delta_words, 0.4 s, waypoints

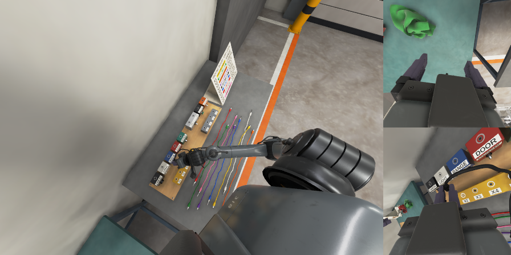R -98 807 89, -61 79 -2, 66 53 53, 13. L -447 752 -495, 0 100 0, 71 0 71, 94. Base. Head -45 68. Camera 975, 0 93 37, 100 0 0

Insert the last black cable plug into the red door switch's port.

R left 9 down 8 away 71 tipaway 26 tipright 4 close 12 L right 0 B500500500
